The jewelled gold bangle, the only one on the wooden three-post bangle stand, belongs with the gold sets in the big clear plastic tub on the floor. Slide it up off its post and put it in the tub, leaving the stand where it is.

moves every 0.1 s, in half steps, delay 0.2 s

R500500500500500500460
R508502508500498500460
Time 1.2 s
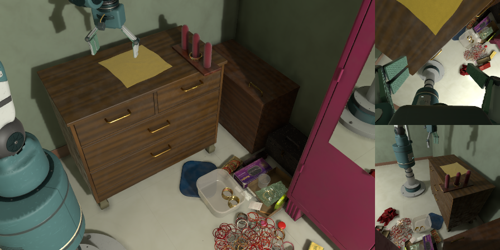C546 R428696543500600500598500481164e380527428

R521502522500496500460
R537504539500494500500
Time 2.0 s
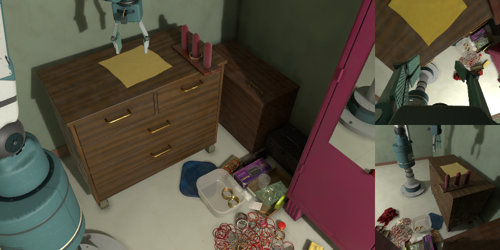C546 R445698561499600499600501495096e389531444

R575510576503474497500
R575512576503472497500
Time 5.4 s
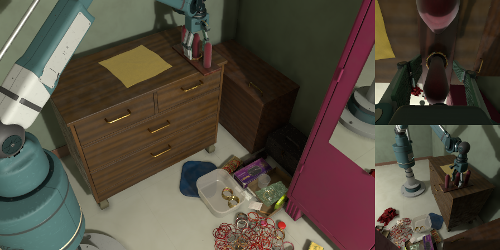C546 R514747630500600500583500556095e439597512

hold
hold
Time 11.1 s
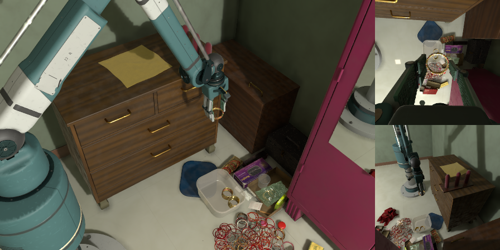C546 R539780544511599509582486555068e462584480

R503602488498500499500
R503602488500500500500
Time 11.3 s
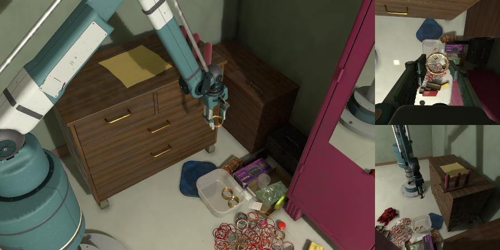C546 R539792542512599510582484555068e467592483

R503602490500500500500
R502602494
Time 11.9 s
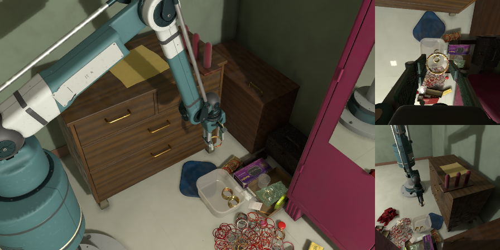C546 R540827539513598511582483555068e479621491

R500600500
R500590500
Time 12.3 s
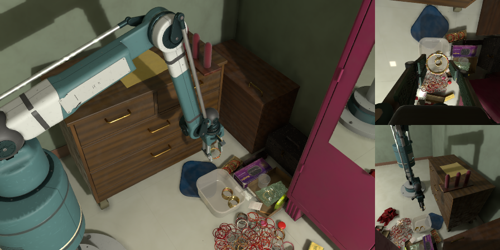C546 R540850538513599511582483555068e484643494

R500538500
R498516499
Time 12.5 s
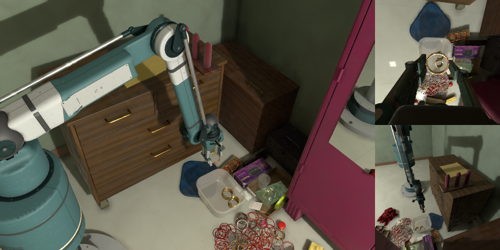C546 R540859538513599511582483555068e485652495

R498504499
hold
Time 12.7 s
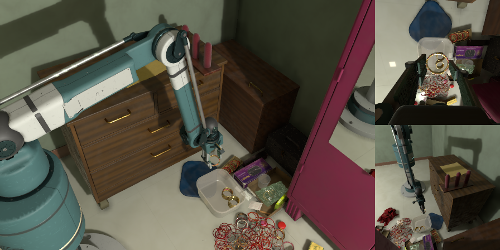C546 R540864538513599511582483555068e486656496

hold
hold
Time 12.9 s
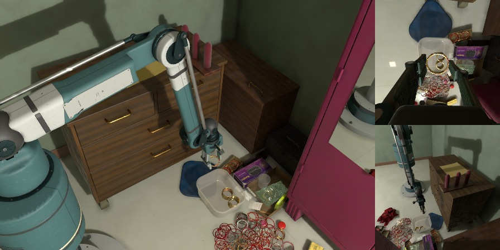C546 R540865538513599510582483555068e486657496

hold
R500506500e500506500
R500518500e500518500
R500530500e500530500
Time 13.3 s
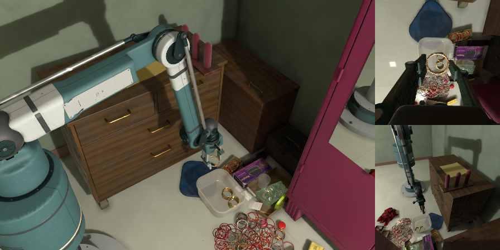C546 R540864538513599510582483555068e486657496

R500538500e500538500
R500548500e500548500
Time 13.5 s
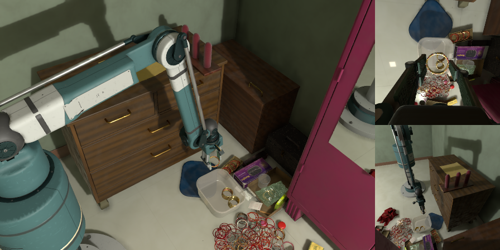C546 R540866538513599510582483555068e486659496

R500556500e502556501
R500550500e500550500
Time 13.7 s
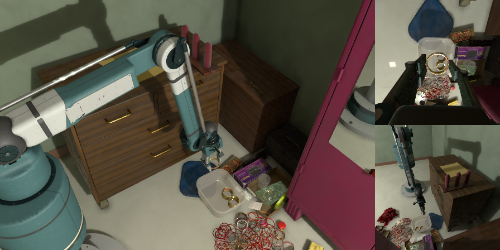C546 R540871538513599510582483555068e486663496

R500544500e500544500
R500544500e500544500
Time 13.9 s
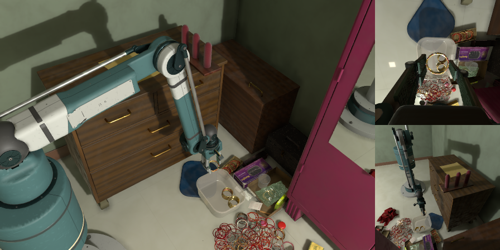C546 R540877538513599510582483555068e486670496

R502542501e500542500
R500538500e500538500
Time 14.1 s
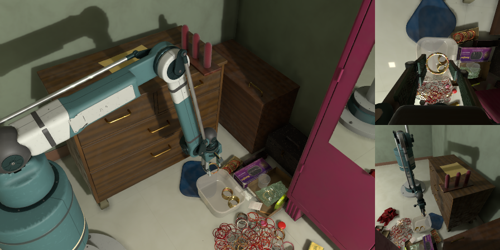C546 R540882538513599510582483555068e486675496

R500534500e500534500
R500530500e500530500
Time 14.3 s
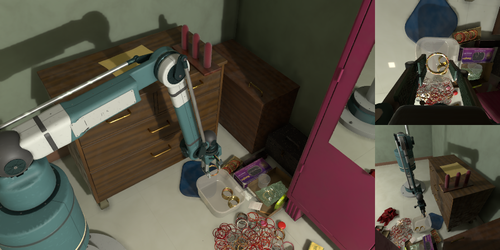C546 R540887538513599510582483555068e486679496

R500528500e501530498
R500536500e500536500
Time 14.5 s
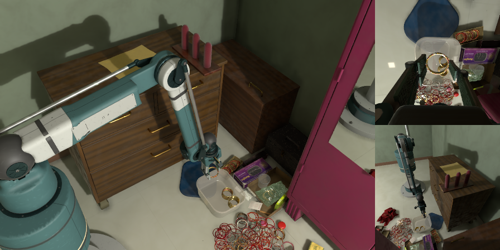C546 R540891538513599510582483555068e486683496

R500542500e500542500
R500542500e500542500
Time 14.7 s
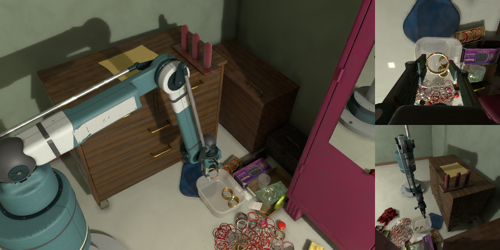C546 R540894538513599510582483555068e486687496

R500538500e500538500
R500530500e498530499
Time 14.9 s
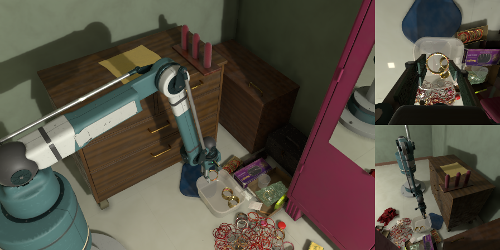C546 R540899538513599510582483555068e486692496

R500516500e498518499
hold
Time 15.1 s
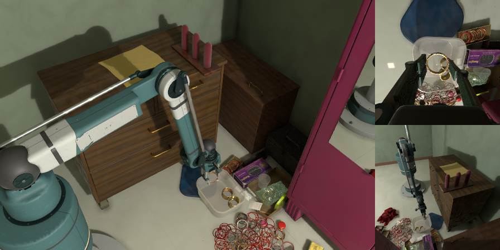C546 R540904538513599510582483555068e486696496

hold
hold
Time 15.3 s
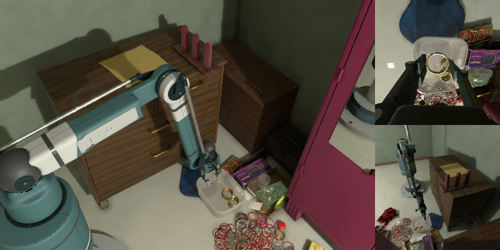C546 R540906538513599510582483555068e486698496

R500504500
hold
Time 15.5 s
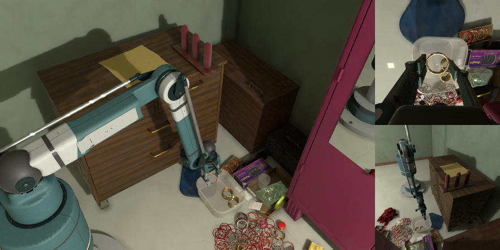C546 R540905538513599510582483555068e486698496

R501502498500500500540
R501500498500500500540
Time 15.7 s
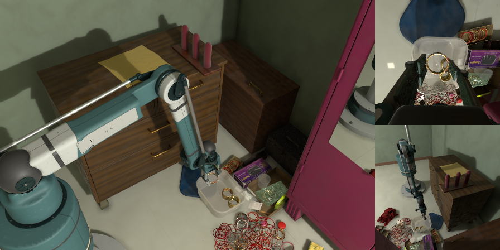C546 R540906538513599510582483555068e486698496

R500500500500500500540
R500500500500500500540
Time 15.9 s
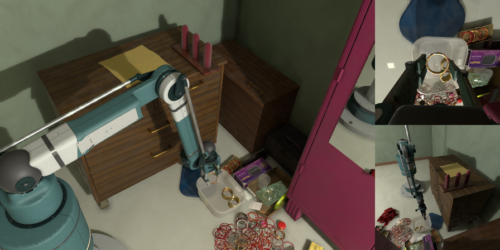C546 R540906538513599510582483555068e486698496

R500500500500500500540
R500500500500500500537
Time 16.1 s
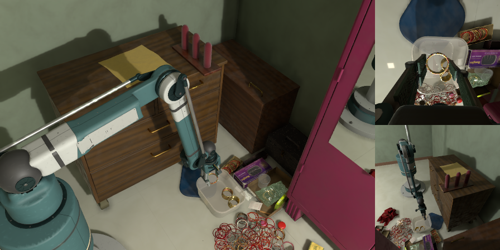C546 R540906538513599510582483555068e486698496

hold
hold
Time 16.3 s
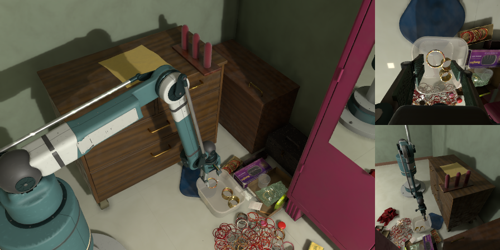C546 R540906538513599510582483555092e486698496

R500496500
R500480500
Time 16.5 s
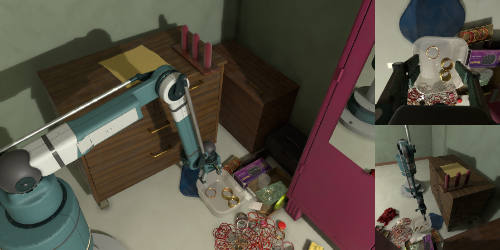C546 R540906538513599510582483555108e486698496

R500460500
R500442500
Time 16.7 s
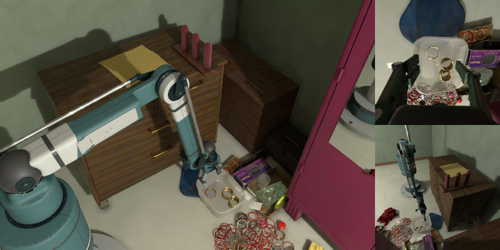C546 R540906538513599510582483555110e486698496

R500428500
R500416500
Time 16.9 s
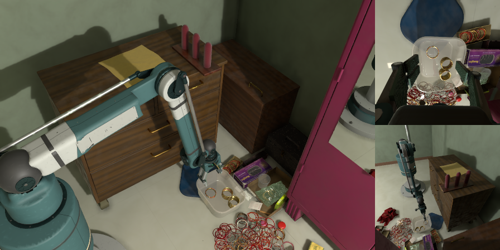C546 R540901538513599510582483555110e486694495

R500412500
R500420500
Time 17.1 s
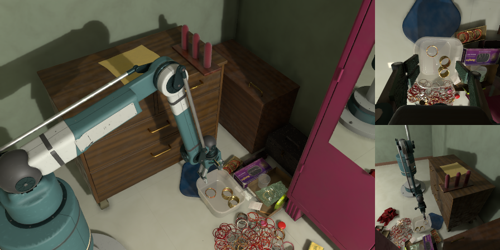C546 R540893538513599510582484555110e485686494

R500432500
R500448500
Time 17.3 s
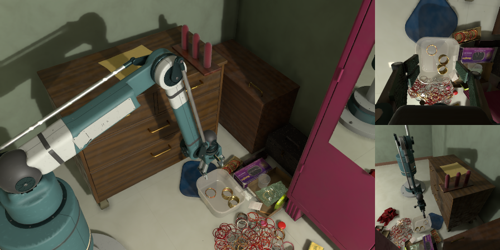C546 R540883538513599510582484555110e483677493

R500466500
R500484500
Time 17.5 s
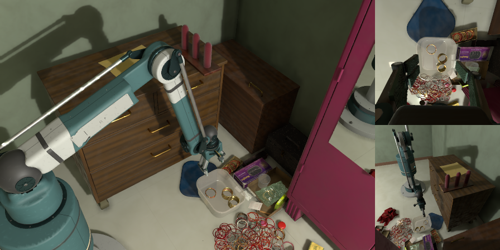C546 R540875538513599510582484555110e481669492

hold
hold
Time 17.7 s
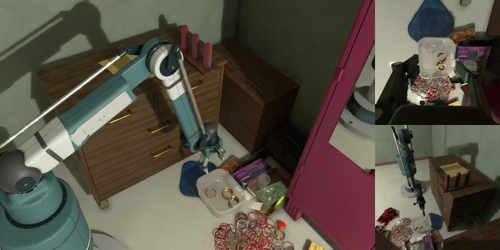C546 R540871538513599510582484555110e480666491

hold
hold
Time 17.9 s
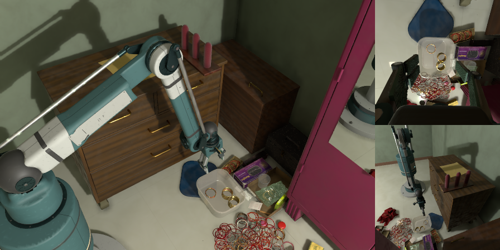C546 R540871538513599510582484555110e480665491

hold
hold
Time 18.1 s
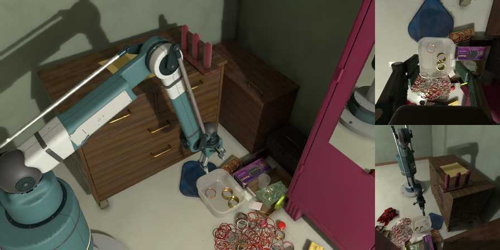C546 R540871538513599510582483555110e480665491

hold
hold
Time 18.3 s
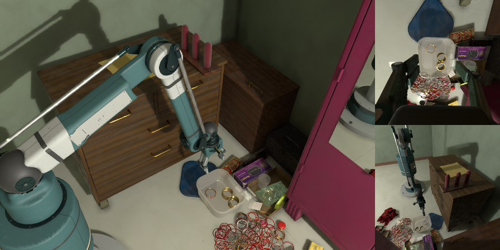C546 R540871538513599510582483555110e480665491

hold
hold
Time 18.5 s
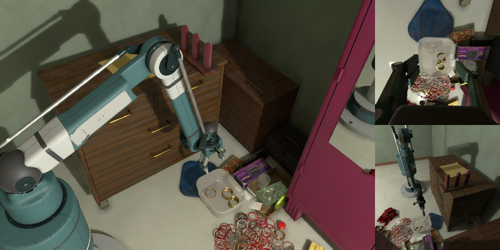C546 R540871538513599510582483555110e480665491

done
